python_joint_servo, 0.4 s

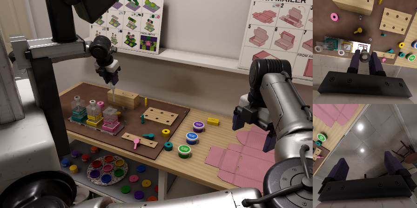R joints 108 36 -93 89 105 -98 54, 560 -187 326, 0 0 -100, 0 -100 0, 94. L joints 90 86 -77 123 80 -95 70, 409 464 255, 25 18 -95, 57 -82 0, 27. Torso joints 341. Base. Camera 70 -513 728, 44 74 -51, 87 -50 1
right.servo_j([1.893, 0.626, -1.631, 1.555, 1.830, -1.703, 0.938])
right.gripper.move(0.094)
left.servo_j([1.577, 1.504, -1.352, 2.155, 1.397, -1.658, 1.229])
left.gripper.move(0.027)
torso.move(0.341)
base.move(0.000, 0.000, 0.000)

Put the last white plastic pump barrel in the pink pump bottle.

left.servo_j([1.532, 1.553, -1.362, 2.304, 1.388, -1.631, 1.338])
left.gripper.move(0.022)
